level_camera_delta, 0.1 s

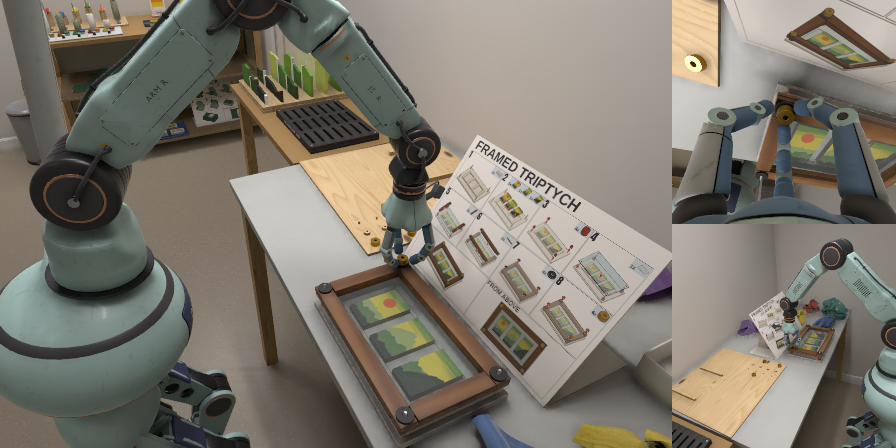R 128 602 716, 0 100 0, 20 0 -98, 28, tips 0 -22 147, 19 11 146, -19 11 147. Base. Camera 1478, 0 59 81, 100 1 0

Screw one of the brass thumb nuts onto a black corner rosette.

R499500500500445500500t500500500i500500500m500500500 B500500500
